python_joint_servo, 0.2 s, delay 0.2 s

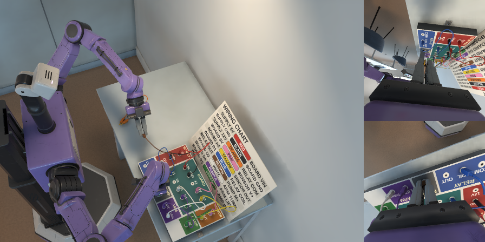R joints 146 74 45 122 -38 -111 80, 411 -316 65, 1 -1 -100, 3 100 -1, 10. L joints 140 26 63 107 -9 -46 -27, 411 -92 193, 0 -71 -71, 100 0 0, 10. Torso joints 553. Base. Camera 256 -811 1454, 22 49 -84, 95 -32 6
right.servo_j([2.540, 1.294, 0.789, 2.129, -0.668, -1.939, 1.403])
right.gripper.move(0.010)
left.servo_j([2.439, 0.454, 1.103, 1.871, -0.160, -0.802, -0.465])
left.gripper.move(0.010)
torso.move(0.553)
base.move(0.000, 0.000, 0.000)

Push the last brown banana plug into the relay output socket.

right.servo_j([2.540, 1.295, 0.789, 2.129, -0.669, -1.939, 1.403])
right.gripper.move(0.022)
left.servo_j([2.439, 0.455, 1.103, 1.871, -0.160, -0.801, -0.465])
left.gripper.move(0.000)
